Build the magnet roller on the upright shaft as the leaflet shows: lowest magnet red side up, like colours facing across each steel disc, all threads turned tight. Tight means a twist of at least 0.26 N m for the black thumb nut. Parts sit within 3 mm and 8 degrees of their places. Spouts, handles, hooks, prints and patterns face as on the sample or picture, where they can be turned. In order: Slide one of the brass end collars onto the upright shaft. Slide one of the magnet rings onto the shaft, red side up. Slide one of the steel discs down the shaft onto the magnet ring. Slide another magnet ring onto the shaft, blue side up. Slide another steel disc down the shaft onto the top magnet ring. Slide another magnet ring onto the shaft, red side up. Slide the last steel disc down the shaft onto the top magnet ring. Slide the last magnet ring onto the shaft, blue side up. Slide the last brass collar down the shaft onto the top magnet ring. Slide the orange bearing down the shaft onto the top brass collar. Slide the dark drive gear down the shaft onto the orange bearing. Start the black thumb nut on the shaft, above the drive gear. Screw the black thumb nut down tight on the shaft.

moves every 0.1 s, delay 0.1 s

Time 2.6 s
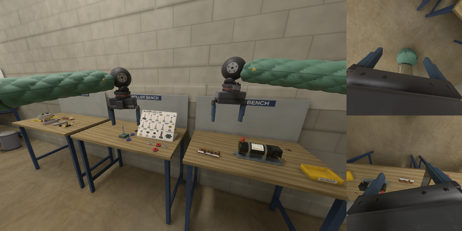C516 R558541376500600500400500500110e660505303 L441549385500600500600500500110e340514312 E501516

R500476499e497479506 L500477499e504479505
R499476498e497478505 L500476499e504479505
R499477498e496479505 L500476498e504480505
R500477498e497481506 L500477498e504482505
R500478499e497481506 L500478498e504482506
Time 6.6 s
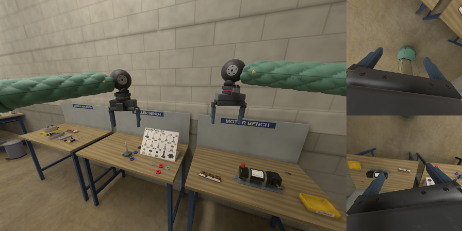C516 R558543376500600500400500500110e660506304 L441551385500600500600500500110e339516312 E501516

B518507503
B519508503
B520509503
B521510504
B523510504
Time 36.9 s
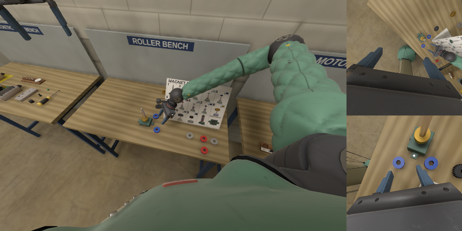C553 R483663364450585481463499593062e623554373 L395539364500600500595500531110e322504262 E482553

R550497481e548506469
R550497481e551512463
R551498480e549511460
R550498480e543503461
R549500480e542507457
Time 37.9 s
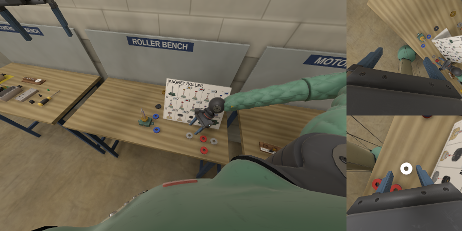C553 R535663346450585481463499593062e672558325 L395539365500600500595500531110e321504263 E482553

R532509486
R524510490
R517511493
R509511495
R504508497
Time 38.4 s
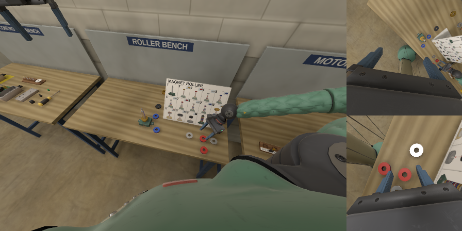C553 R549669341450585481463500593062e678558314 L395539365500600500595500531110e321504264 E482553

R501504498
hold
hold
hold
hold
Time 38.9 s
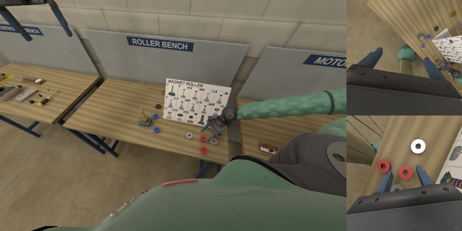C553 R550671340450585481463500593062e678558314 L395539365500600500595500531110e322504263 E482553

hold
R498499499
hold
hold
R499498498
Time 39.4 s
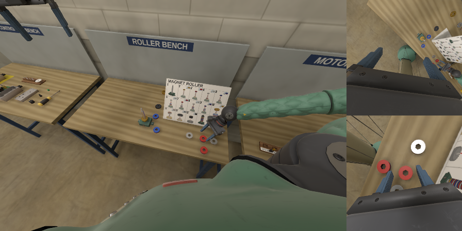C553 R549671341450585481463500593062e678558314 L395539365500600500595500531110e322504263 E482553

hold
R499499498
R499506498
R499513498
R499518498
R499519499
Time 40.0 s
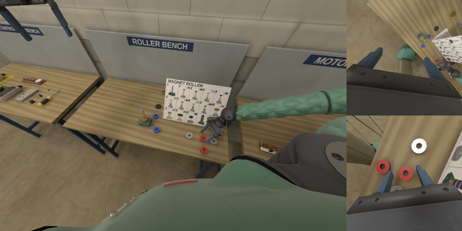C553 R549675340450585481463500593062e676560318 L395539365500600500595500531110e322504263 E482553

R499516498500500499500
R499511499
R499506499
R500502498
hold
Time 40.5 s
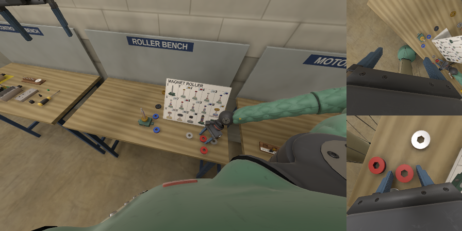C553 R549682340451585480463500593062e674561321 L395539365500600500595500531110e322504263 E482553

R499498499500500500460
R499498499500500500460
R499499499500500500460
R500499499500500500460
R499499499500500500490
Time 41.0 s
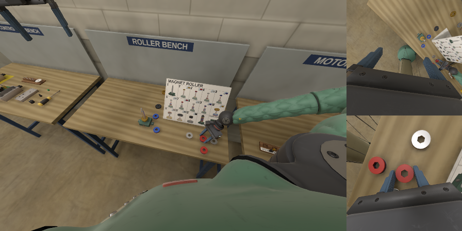C553 R549682340451585480463500593047e674561321 L395539365500600500595500531110e322504263 E482553

R499499499500500500490
R499499499500500500490
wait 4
R497493499501500500500
R494486500
R487480502500499500500
R480477505500498500500
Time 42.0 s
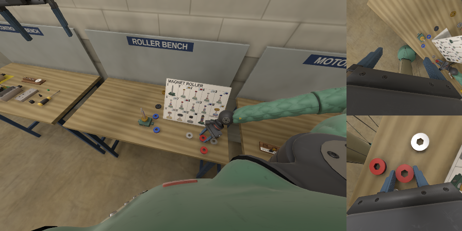C553 R547679340451585481463500593047e674561321 L395539365500600500595500531110e321504263 E482553

R470473509
R463472511500498500500
R458472512500498500500
R456473512500498500500
R456473513500498501500
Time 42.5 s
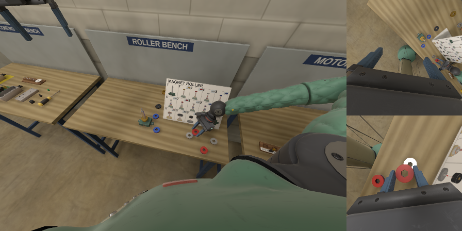C553 R530665346452585479460500592047e665561336 L395539365500600500595500531110e322504263 E482553

R455474513500498501500
R456476512501498500500e464496542
R454475513501498500500e460494543
R455477513500498500500e460494540
R454478513
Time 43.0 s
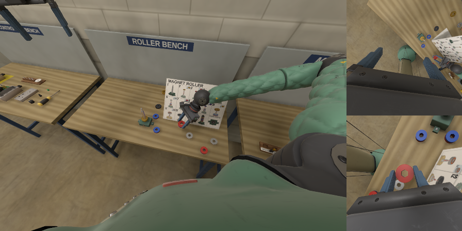C553 R506653354453585477456500590047e647559355 L395539364500600500595500531110e322504263 E482553

R453477514500498500500
R454478514
R454479514501498501500e455496531
R453479514501498501500e453494530
R452480514500498500500e452494529
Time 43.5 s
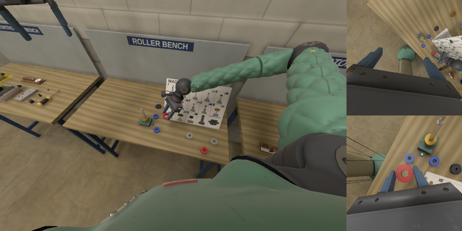C553 R482642361453585476453500588047e625556372 L395539364500600500595500531110e322504262 E482553

R453482514500498500500e452496526
R455484514e455499522
R458485513500498501500e456499519
R464490511
R469493510501499500500
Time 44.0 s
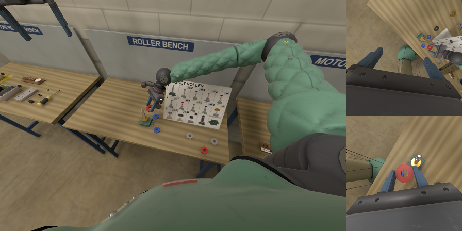C553 R458634369454585473450500587047e604553382 L395539364500600500595500531110e323504262 E482553

R475498508501499500500
R480502505
R488506503
R496506502
R500504500
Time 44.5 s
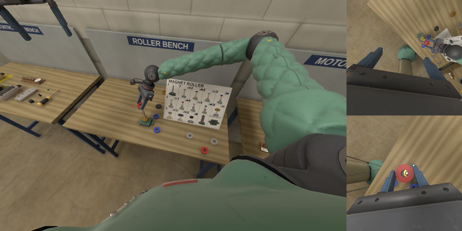C553 R447636372455585473449500586047e594555385 L395539364500600500595500531110e323504262 E482553

hold
hold
hold
hold
hold
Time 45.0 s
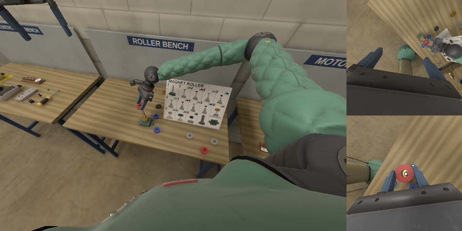C553 R447637372455585473449500586047e594555385 L395539364500600500595500531110e323504262 E482553

R502498499
R503498500
hold
hold
R502499499
hold
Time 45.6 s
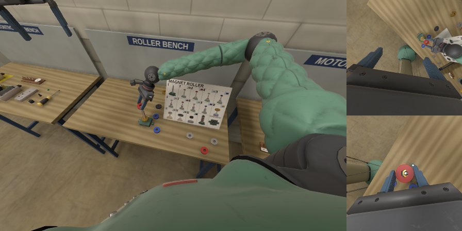C553 R447637373455585473449500586047e594555385 L395539364500600500595500531110e323504262 E482553

R501502499500499500500
R501508499
R501515499
R501520499e493515501
R501519499e493514501
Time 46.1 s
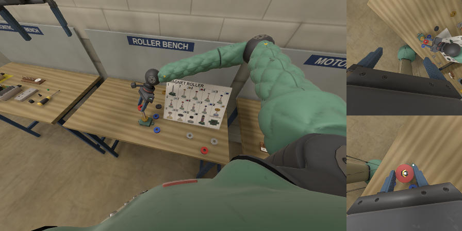C553 R447643373455585473448500585047e593559385 L395539364500600500595500531110e323504262 E482553

R502517499e492512501
R502517499e493512501
R501517499
R501522499
R501527499
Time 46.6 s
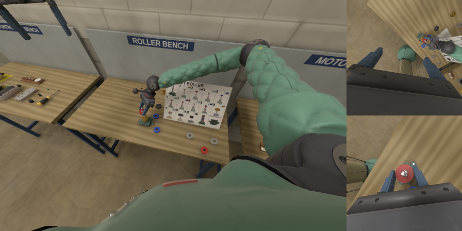C553 R447653373455585473448500586047e591563385 L395539364500600500595500531110e323504262 E482553

R502529499
R501526499
R501521499
R501514498e492511500
R501507499e494507500
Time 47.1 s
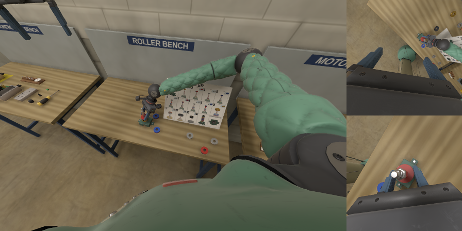C553 R447666372455585473448500586046e589571385 L395539364500600500595500531110e323504262 E482553

R501503499e495506500
Re496506500
hold
hold
R501500499499500500516
hold
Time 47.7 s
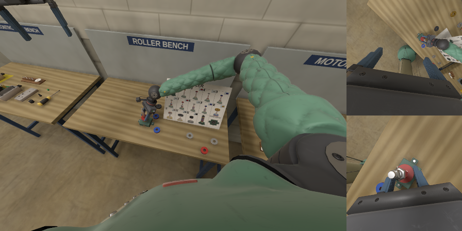C553 R447668373455585473448500586047e589572385 L395539364500600500595500531110e323504262 E482553

hold
hold
hold
R502498499
hold
hold
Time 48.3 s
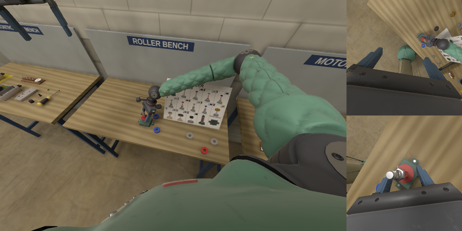C553 R447668373455585472448501586063e589572385 L395539364500600500595500531110e323504262 E482553

hold
R506495500501500501500
R512491501
R522488499
R530488496
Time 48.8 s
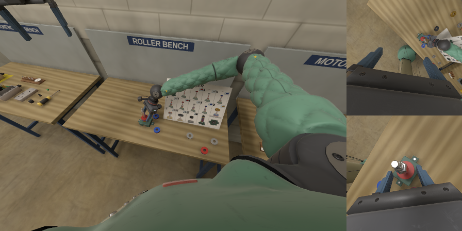C553 R452665373454585473448499586063e595570383 L395539364500600500595500531110e323504262 E482553

R539489492e531492491
R545491487
R550492484
R551494482
R550496482
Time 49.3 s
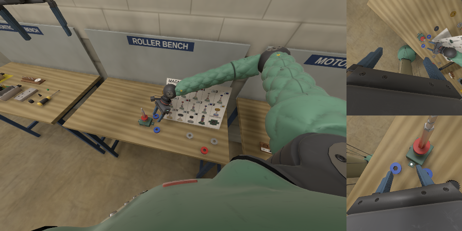C553 R475661367454585473448499586063e617566375 L395539364500600500595500531110e322504262 E482553

R550498481e541496477
R550499480
R550500479
R549502479
R549503479
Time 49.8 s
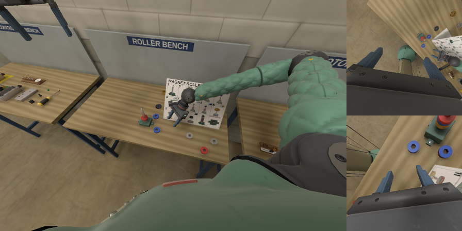C553 R501661357454585473448499586063e642564359 L395539364500600500595500531110e322504262 E482553

R546505480e534496470
R543507481
R535508484
R531510486
R523512489
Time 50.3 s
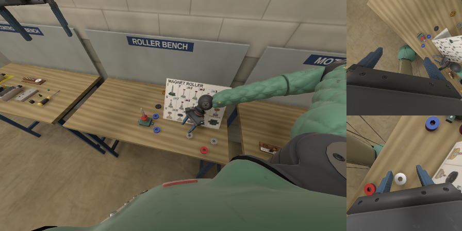C553 R522665349454585473448499586063e659563343 L395539365500600500595500531110e322504263 E482553

R515514492
R508512495
R503509497
R500504499
hold
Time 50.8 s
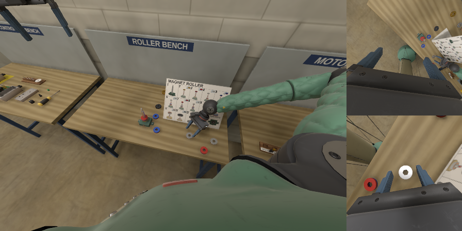C553 R527671347454585473448500586063e661564340 L395539365500600500595500531110e322504263 E482553

hold
hold
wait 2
R498498498
hold
R498499498
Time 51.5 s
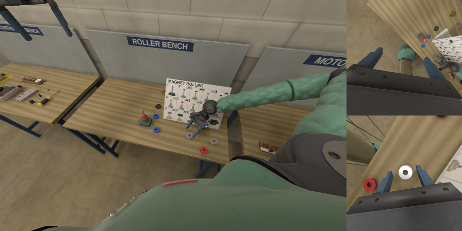C553 R527671347454585473448499586063e661564340 L395539365500600500595500531110e322504263 E482553

hold
hold
R499505498
R499513497500500499500
R499518497e488507513
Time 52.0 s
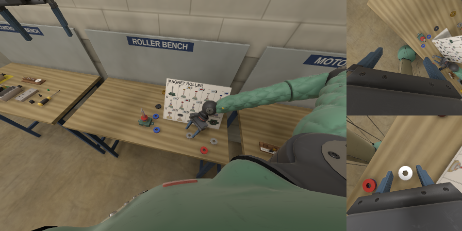C553 R526674346455585473448500585063e660566342 L395539365500600500595500531110e322504263 E482553

R499519498e488506513
R500515499
R500511498
R500506498
hold
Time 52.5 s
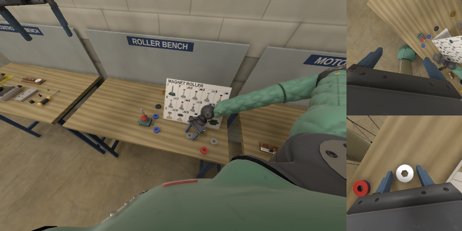C553 R526682346455585473448500585063e657568344 L395539364500600500595500531110e322504263 E482553

R500499499
R500499499500500500460
R499499499500500500460
R499498499500500500460
R499498499500500500460
R500498499500500500490
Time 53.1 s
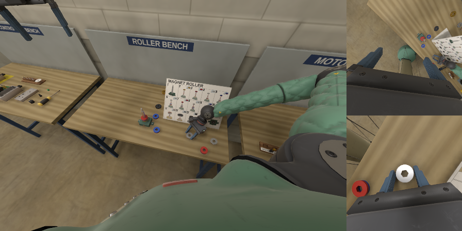C553 R526682346455585472448500586047e657568344 L395539365500600500595500531110e322504263 E482553

R500499499500500500490
R500499498500500500490
hold
hold
R499498499
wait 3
R498492499501499500500
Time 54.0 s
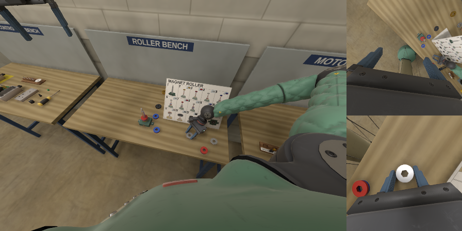C553 R526682346455585472448500586047e657568344 L395539365500600500595500531110e322504263 E482553

R495486500
R489479503500498500500
R482474505500497500500
R472470508500496500500
R465469510500496500500e473493529
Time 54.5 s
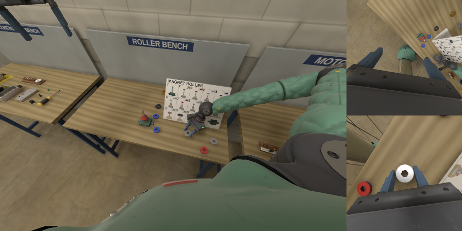C553 R521673348456585471445500584047e654566348 L395539365500600500595500531110e322504263 E482553

R460468512500495500500e466492534
R459468512500495500500e465492533
R457468512500495500500
R458470513500495500500
R457471513501495500500
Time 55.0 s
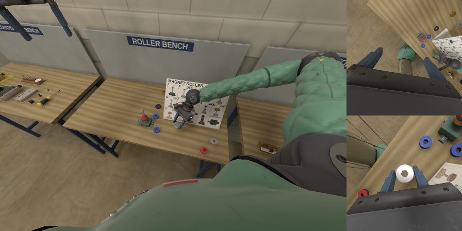C553 R500657355459585467438500578047e637562364 L395539364500600500595500531110e322504262 E482553

R457472513501496500500e457494529
R457474514500496500500e457491528
R456474515500495501500
R456475514500495501500
R456476513500496500500
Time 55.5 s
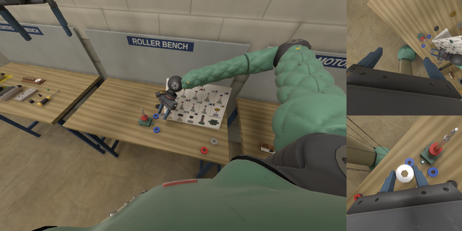C553 R477643362462585464431500572047e616557377 L395539364500600500595500531110e322504262 E482553

R456478514500496500500
R459481513501496500500e454496518
R464486511501496500500e457497515
R468489510500497501500e461501512
R475496509500497501500
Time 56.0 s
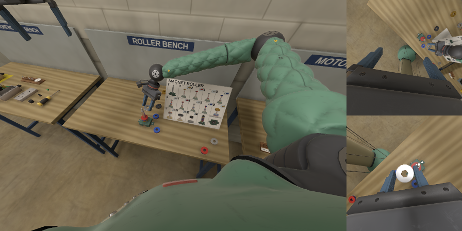C553 R455634369465585461426500567047e595554385 L395539364500600500595500531110e323504262 E482553

R481502507
R490506503500499500500
R496507501500499500500
hold
R501500499
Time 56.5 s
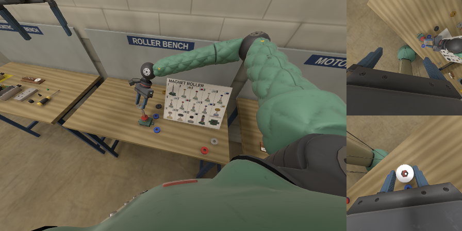C553 R447636372466585460424500565047e588556387 L396539364500600500595500531110e323504262 E482553

hold
hold
hold
hold
R503499500
R504499500
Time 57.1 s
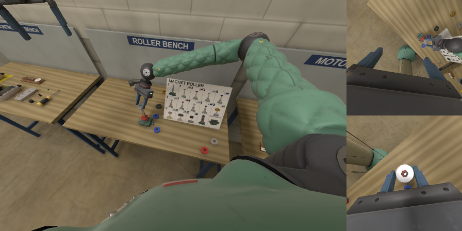C553 R447637372466585460424500565047e588556387 L395539364500600500595500531110e323504262 E482553

hold
hold
hold
R500505499
R500512499
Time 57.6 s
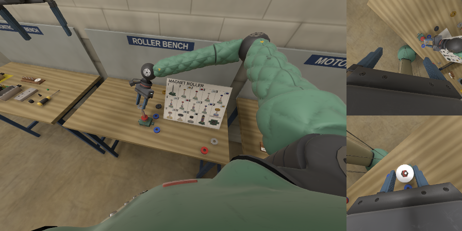C553 R448638372466585460424500565047e588557387 L395539364500600500595500531110e323504262 E482553

R500517499
R501518500
R502517499
R502516499
R501515499
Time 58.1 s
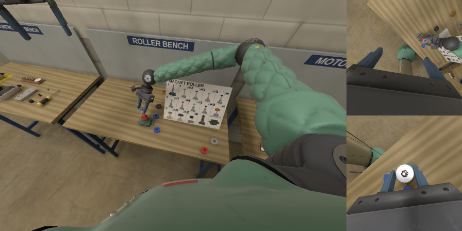C553 R448647372466585460424500565047e587562386 L395539364500600500595500531110e323504262 E482553

R501517499e493513500
R501521499e492514500
R501524499e491516500
R501524499e490517500
R501519499
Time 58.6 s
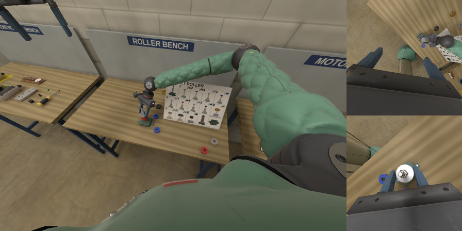C553 R447659372466585460424500565047e585568386 L395539364500600500595500531110e323504262 E482553

R501514499
R501509499
R501504499
hold
hold
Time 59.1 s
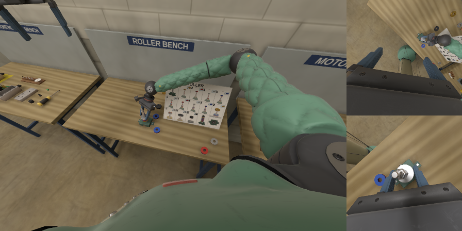C553 R447665372466585460424500564047e584571386 L395539364500600500595500531110e323504262 E482553

hold
R501499499500500501515
hold
hold
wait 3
R503493501
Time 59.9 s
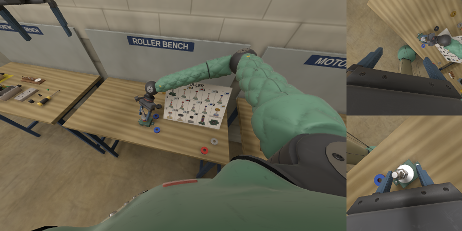C553 R447665372466585460424500564062e584572386 L395539364500600500595500531110e323504262 E482553

R507486503500500499500
R517482506
R527483507
R539488503e532495492
R545494494e538497489
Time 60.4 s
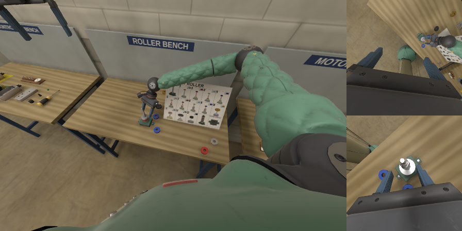C553 R456658375466585460424500565062e596567384 L396539364500600500595500531110e323504262 E482553

R540504479e530500490
R528512466
R513516463
R504518468
R499518475
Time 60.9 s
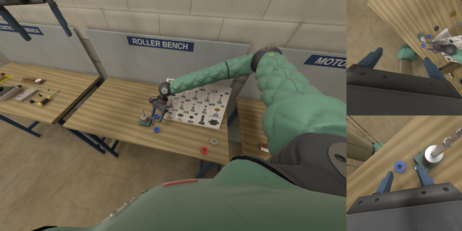C553 R470663362466585460424500565062e605569380 L395539364500600500595500531110e322504262 E482553

R499518483
R499513491
R500509496
R501504498
Re497503501
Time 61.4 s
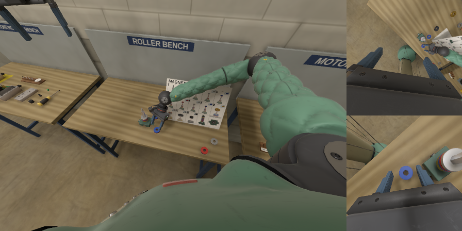C553 R469671356466585460424500564062e604573380 L395539364500600500595500531110e323504262 E482553

hold
hold
hold
hold
R500506499500500501500
R500514498
